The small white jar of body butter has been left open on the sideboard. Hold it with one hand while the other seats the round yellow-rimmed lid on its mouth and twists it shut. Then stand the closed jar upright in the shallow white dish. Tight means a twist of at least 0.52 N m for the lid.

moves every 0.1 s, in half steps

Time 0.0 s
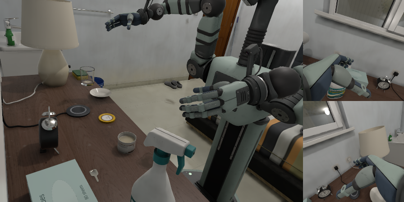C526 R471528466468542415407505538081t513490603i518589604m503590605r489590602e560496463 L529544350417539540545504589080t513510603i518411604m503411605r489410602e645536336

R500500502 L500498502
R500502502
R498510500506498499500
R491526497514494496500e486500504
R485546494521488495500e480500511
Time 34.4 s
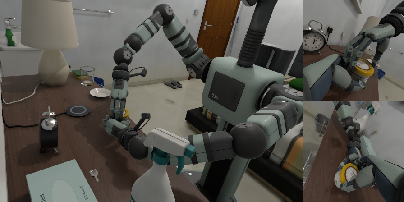C526 R486596413507600503490503401064t513504606i518579605m504583605r490580602e517513490 L484604412506527596599508492054t512493604i516426605m503427605r490428602e573572354

R502500500500542502500
R502500500500522502500
hold
hold
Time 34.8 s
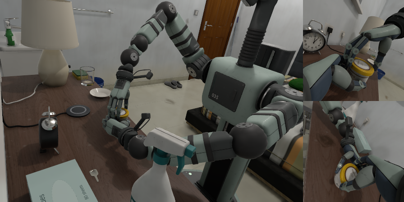C526 R486596413506600501470503405064t514504606i518579605m504583605r490580602e519511490 L484604412506527596599508492054t512493604i516426605m503427605r490428602e573572354

Rt501514500i499488501m500497500r500497500
Rt500505500i500496500m500499500r500499500
Rt500499500i500501500m500501500r500501500
hold
Rt500499500m500501500r500501500
Ri499500500r500501500
Rt500497500i500502500m500503500r500503500
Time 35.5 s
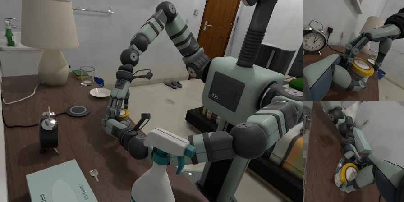C526 R486596413506600501471503404068t513503606i518582605m504585605r490582602e519511490 L484604412506527596599508492054t512493604i516426605m503427605r490428602e573572354

Rt500494499i499503500m500505500r500506500
Rt500492499i499503500r500504500
Rt499493498i499504499m499501500r500505500
Rt499495499i500503499m499499500r499505500
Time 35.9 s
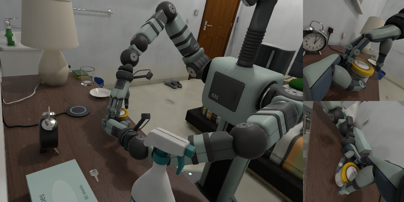C526 R486596413507600501471503404079t513496605i517586605m504589605r490585602e519511490 L483604411505527596599508492054t512493604i516426605m503427605r490428602e573572353

Rt500497499i500501500
Rm500499500r499505499
Rt500499500
Rt500499500r499506498
hold
R502498498500498500500r498506498
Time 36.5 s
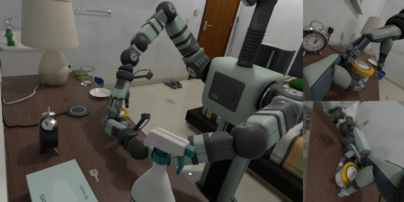C526 R486596413506600501471503404081t513491604i517588605m503588605r490587603e519511490 L483604411505527596599508492054t512493604i516426605m503427605r490428602e573572353

R504492497500486500500
R505488495500468500500r498506498 Lt504455485i502530495r499505500
R504484497502438498500r499506498
R500486502501412496500
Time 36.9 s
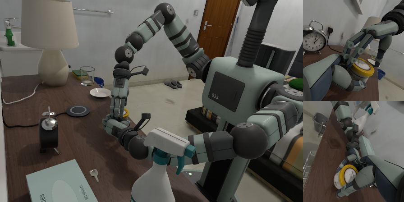C526 R486593412506600504502504400081t513491604i517588605m503588605r488592601e517512489 L484604412505527596599508492055t512493604i519426605m504427605r489428602e573572353

R497490507499398496500r501499500
R497496507499394496500r501496501
R500498502501394494500
R502498500503394491500 Li498530495r501505500
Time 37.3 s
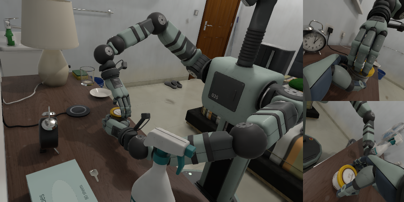C526 R485593413505600508563503423081t513491604i517588605m503588605r489590601e510522479 L483604412505527596599508492055t512493604i519426605m504427605r489429602e573572353

R500504502503396493500r500499501
R499510504503402495500
R501512504501424496500
R503510504502450498500t500503501i500496501m500498501r500498500
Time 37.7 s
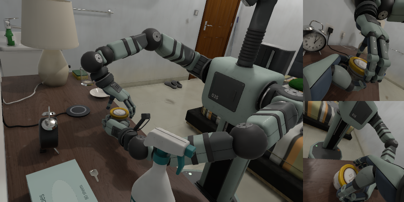C526 R484595414501599513598501480081t513491604i517588605m503588605r489589602e506537464 L484604411505527596599508492055t512493604i518426605m504427605r489429602e573571353

R503506504500476500500t500507501i500493501m500494501r500495500
R504502501500492500500t500505500m500495500
Rt500504500i500496500r500495500
Rt500503500i500497500m500496500r500495500
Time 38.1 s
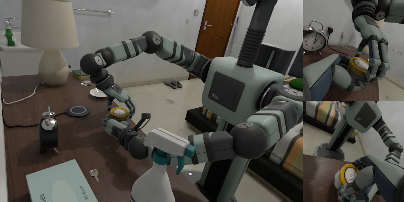C526 R484596414500599513600501491071t513498605i517580606m503582605r489583602e506539462 L484604412505527596599508492055t512494604i518426605m504427605r489429602e573571353

R502498502t500505500i500497500m500495500r500495500
Ri501497500r500495500
Rt499500500i500501500m500501500r500495500
Rt500517501i500492501m500496500
Rt502535497i499482500m500490499
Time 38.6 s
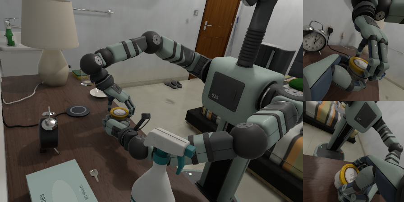C526 R484596414501599513600501491067t513500605i517578606m503580605r489577602e506539462 L484604411505527596599508492055t512494604i518426605m504427605r489429602e574571353

R504498501500502502500t504547490i499474498m500485498r500493500 Lt505454485m499517497r502505500
R504498501500516502500
R506498501500532502500t503546489i499474497m500484498r501492500
R506498501500554502500
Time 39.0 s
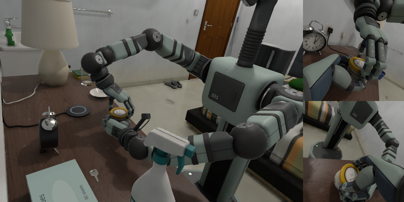C526 R484596414501599513597502476063t514502605i518577606m503579605r489576602e506537464 L484604411506527596599508492054t512494604i518426605m503427605r489429602e574571353

R506498499500570502500
R506498499500576502500m501485499
R506498499500578502500
R508498497500578502500
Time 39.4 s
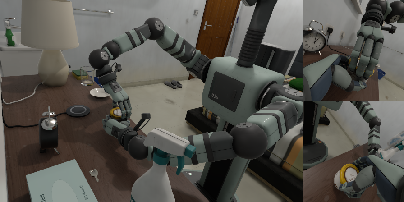C526 R485596413507599511570503429063t514502605i518577606m503579605r489575602e508527475 L484604412506527596599508492054t512494604i518426605m503427605r489429602e573572353

R506498497499578504500e516460552
R506498497499578504500
R506498497501578504500
R503498495501578504500
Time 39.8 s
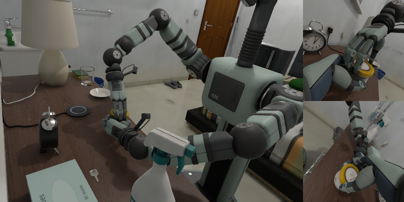C526 R486596413510599506521504402063t513502605i518576606m503579605r489575602e512518485 L484604412506527596599508492054t512494604i518426605m503427605r489429602e573572353

R503498493501576504500
R503498495498562502500
R504498497498546502500
R502498498500524502500
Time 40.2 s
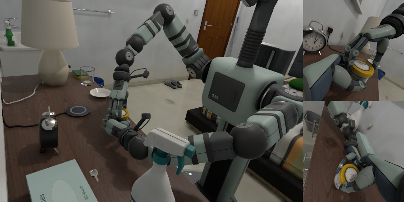C526 R486596412510600501480503402063t513502605i518576606m503579605r489576602e517513489 L484604412506527596599508492054t512494604i518426605m503427605r489429602e573572353

Rt501546489
hold
hold
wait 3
R504498497
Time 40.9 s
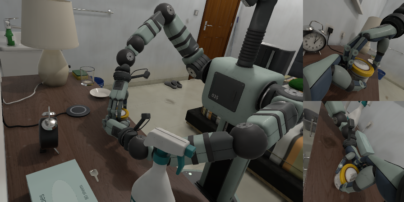C526 R486596412509600502479503402063t513502605i518576606m503579605r489576602e517512489 L484604411505527596599508492054t513494604i518426605m503427605r489429602e573572353

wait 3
Rt500524498i499487500m501492500r501496500
Rt500501500i500500501m500499500r500500501
Rt500499500i500501500m500501500r500501500
Rm500501500r500501500
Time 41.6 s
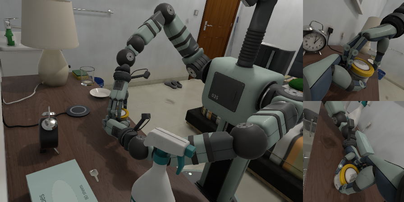C526 R486596411509600501479503402067t512499605i517578606m503580605r489576603e518512489 L484604411505527596599508492054t513494604i518426605m503427605r489429602e574572353

Ri500501500m500501500r500502500
Rt500501501m500502500r500502500
Rt500497500i500505500m500505500r500506500
Rt501493499i500507499m500507500r500513499
Rt501492498i500507499r501514498
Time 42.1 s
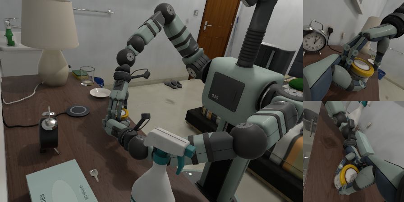C526 R486596411509600501479503402073t512497605i517581606m503583605r489579603e518512489 L484604411505527596599508492054t513494604i518426605m503427605r489429602e573572353

Rt501495499m501503500r501513498
Rt500498500r500512497
Li499530495r502505499
hold
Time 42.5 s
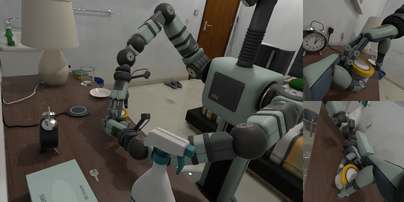C526 R486596411509600502479504402081t513490604i518587605m503588605r491587603e518512489 L483604411505527596599508492054t513494604i517426605m503427605r489429602e574572353

Rr498508497
R500494500498494500500
R500490500498480500500r497508498
R500486500500456498500r497507498
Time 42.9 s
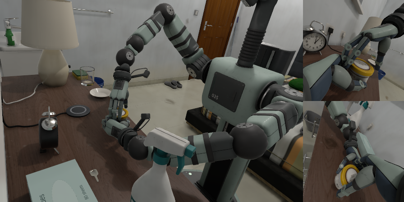C526 R486595411509600501485503401081t513491604i518587605m504588605r491591602e517513489 L483604411505527596599508492054t513494604i516426605m502427605r490429602e573572353

R500484502502430498500r497505498
R501488504500410498500r498502499
R499492504499400496500r500501499
R499498504499396496500r501496501
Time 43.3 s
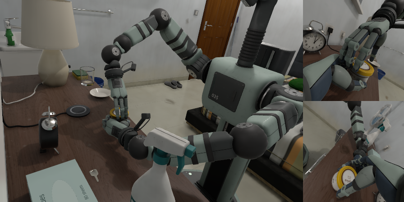C526 R486593412509599507534503406081t513491604i518587605m504588605r488595600e512520483 L484604412506527596599508492054t514494604i516426605m502427605r490429602e573572353

R498500502499398496500r502494502
R500504502499400496500 Lt502454485r501505500
R500508502502402498500
R501512504502416498500
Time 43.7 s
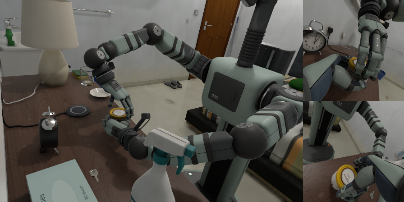C526 R484594413503599512592502462081t513491604i518587605m504588605r489589602e506534468 L484604412505527596599508492054t513494604i516426605m502427605r490429602e573572353

R503514504502440498500
R503510504500466498500t500506501i500496501m500497500r500497500
R503502504500486500500t500508501i500494500m500495500r500495500
Ri500495500
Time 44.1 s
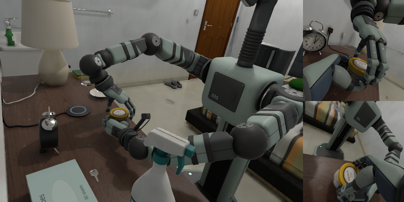C526 R484596413501599513600501491076t513496605i517583606m504585605r490586602e506541461 L484604411505527596599508492054t513494604i516426605m502427605r490429602e574571353

R504498501t500504500i500496500m500495500r500495500
Rt500504500i500495500m500495500r500495500
Rt500499500m500495500r500495500
Ri500501500m500495500r500495500
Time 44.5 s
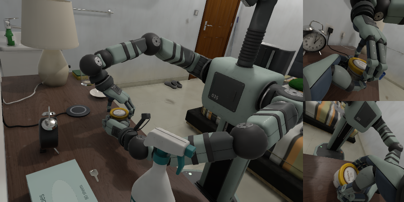C526 R484596413500599513600501491068t513498604i517578605m504579605r490579602e506541461 L484604411505527596599508492054t512494604i516426605m502427606r490429602e574572353

Rt500502500i501500500m499500500r500494500
Rt500520501i500490501m500496500
Rt502538496i499479499m500490499
Rt503548490i499473497m500485498
Rr500493500
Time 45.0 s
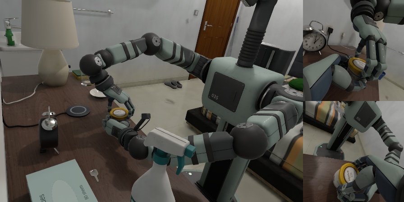C526 R484596413500599513600501491063t513502605i518577606m503578605r489575602e506541461 L484604411505527596599508492054t512494604i516426605m502427606r490429602e574572353

R504498501500506500500i499473497m501484498r500492500
R504498501500518500500
R504498501500536502500t502546489
R504498501500552502500
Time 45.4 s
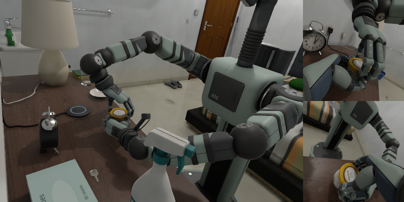C526 R484596413502599513598501478063t513502605i518577606m503578605r489574602e506538464 L484604411506527596599508492054t512494604i516426605m502427606r490429602e574572353

R504498499500562502500
R504498499500566502500
R506498499498566502500
R506498499498566502500
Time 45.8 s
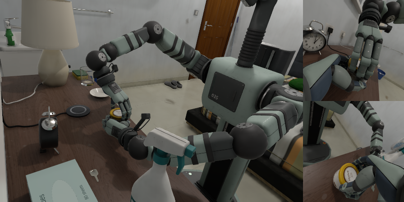C526 R485596413506599511578503437063t513502605i518576606m503578605r489573602e507529473 L484604411506527596599508492054t512494604i516426605m502427606r490429602e574572353

R504498499500558502500
R504498499500546502500e507478531
R504500499500528502500
R504498499498512502500
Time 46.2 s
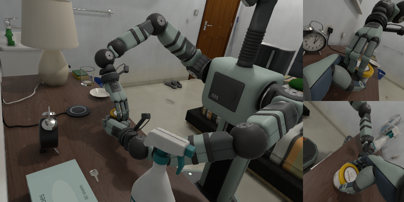C526 R485596412508599509554503416063t513502605i518576606m503578605r489573602e510523480 L484604411506527596599508492054t512494604i516426605m502427606r490429602e573572353

R502498500
R502498500500500500500
hold
hold
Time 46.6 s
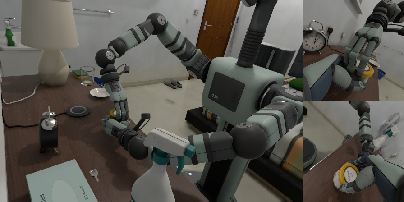C526 R485596412508599509551503414063t513502605i518576606m503578605r489573602e510523480 L484604411506527596599508492054t512494604i516426605m502427606r490429602e573572353

R504498499500508500500t502546489r502493499
R504498499500518500500
R504498499500530502500
R504498499498538502500
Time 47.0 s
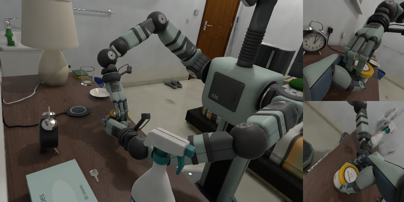C526 R485596412509599508541504409063t511501605i519576606m504578605r490574602e511521482 L484604411506527596599508492054t511494604i516426605m502427606r490429602e573572353

R502498500498542502500
R500498500500540502500 Li501529495m501516496r500505500
R500498498500534502500t508547489
R500498498500528500500
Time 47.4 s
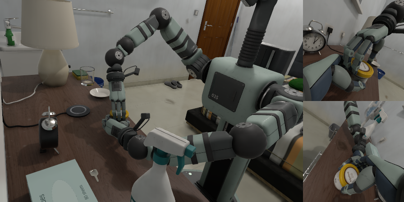C526 R486597412509599505516504401063t507501604i520575606m505578605r490575602e513517486 L483604411506527596599508491054t510493604i518426605m503426606r490428602e573572354

R500498500498518500500t511547490
hold
Rt513547489 Lt508455485m500517496
hold
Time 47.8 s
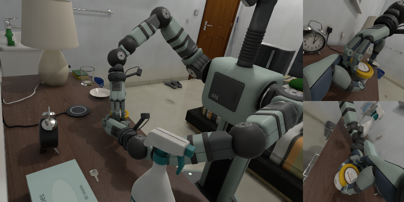C526 R486597412510599504510503401063t508501604i520575606m505578605r491575602e514516487 L484604412507528596599508491054t509493604i518426605m503426606r490427602e573572354

hold
R500498498500508500500t513547489i496475497m498485498r499492500 Lt509455485r500506500
R500498500500514502500
R500498500500516502500
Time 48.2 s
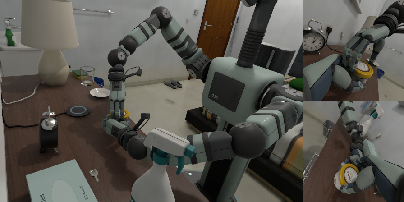C526 R485597412510599504507504400063t511501604i519575606m504578605r490574602e514516487 L484604412507528596599508490054t510493604i518426605m503426606r490427602e573572354

R500498500500516500500 L504498499500496502500
R500498500498512500500 Lt510455485
hold
Rt513547489
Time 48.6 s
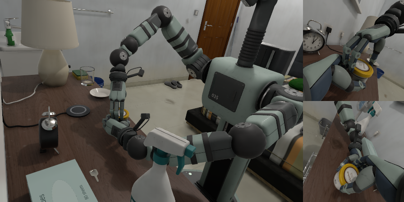C526 R486596412510599503502503400063t511501605i519575606m504578605r490574602e515515488 L484604412508528596599508490054t511493604i518426605m503426606r490428603e573572354

hold
R500498500500506500500
R500498500500510500500
R500500500500512502500
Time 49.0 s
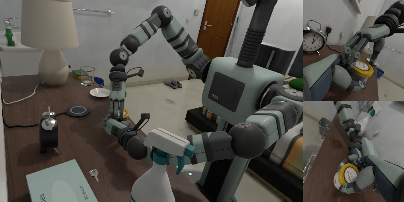C526 R485596412510599503500503400063t512501605i519575606m504578605r490574602e515515488 L484604412508528596599508489054t512493604i518426605m503426606r490428603e573572354

R500500500500514502500
R500498502500514500500
R500498502500512500500
hold
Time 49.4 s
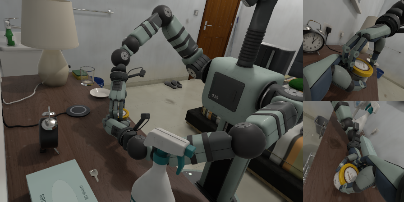C526 R485596412510599503496503400063t512501605i519575606m504578605r490574602e515515488 L484604412508528596599508489055t513493604i518426606m503426606r490428603e573572354

hold
Lt506465492i498523497m500513497r500504500
Lt502487499i499508500m500505499r500501500
Lt500501500i501500500m500499500r500499500
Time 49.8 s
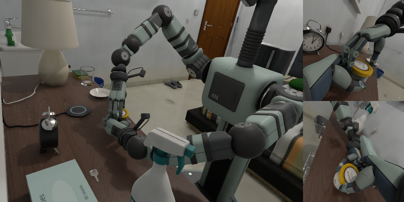C526 R485596412510599503495503400063t515501605i518576606m503577605r489573602e515515488 L484604412508528596599508489056t512494604i518425606m503425606r490427603e573572354

Li501499500
Ri498474497m500486499r501496500 Lt501500500m500499500r500499500
Rt499547489r501503500 Lt501499500i500499500r500498500
Rt495546489i500473497m502488499 Lt501501500i500497500m500497500r500496500
